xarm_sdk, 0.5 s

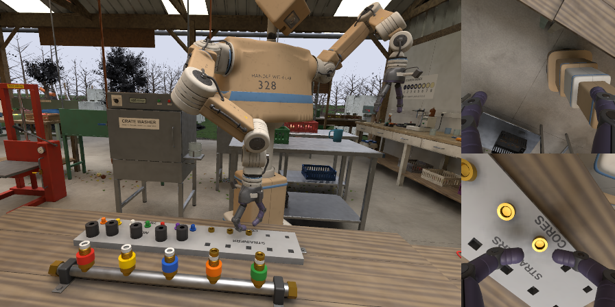R 289 -224 882, 0 0 -100, -25 97 0, 31, tips 0 -24 130, 0 24 131. L 303 361 1260, 0 0 -100, 0 -100 0, 126, tips 0 75 146, 0 -74 147. Base. Camera 848 -579 1275, -87 44 -23, 44 90 4
right.set_servo_cartesian([289.5, -224.3, 882.1, -179.9, 0.0, -165.7])
right.set_gripper_position(210)
right.move_thumb(0.0, -24.1, 129.6)
right.move_index(0.0, 23.7, 130.9)
left.set_servo_cartesian([303.1, 361.1, 1260.4, 179.9, 0.1, 0.0])
left.set_gripper_position(850)
left.move_thumb(0.0, 74.6, 146.0)
left.move_index(0.0, -74.1, 146.5)
base.move(0.0, 0.0, 0.0)

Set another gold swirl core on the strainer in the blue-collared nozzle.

right.set_servo_cartesian([287.6, -222.2, 877.7, -180.1, 0.1, -165.6])
right.set_gripper_position(211)
right.move_thumb(0.0, -24.0, 129.6)
right.move_index(0.0, 23.6, 131.0)
left.set_servo_cartesian([303.1, 360.7, 1260.4, 179.9, 0.1, 0.0])
base.move(0.0, 0.2, 0.0)
